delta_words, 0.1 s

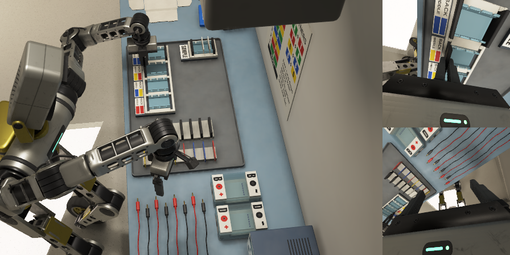R -68 1227 674, 0 100 0, -29 0 -96, 110. L -186 1475 1318, 0 100 0, 99 0 11, 7. Base. Camera 1559, 0 83 56, 100 0 0

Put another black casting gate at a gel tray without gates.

R right 0 L down 12 close 3 B500500500
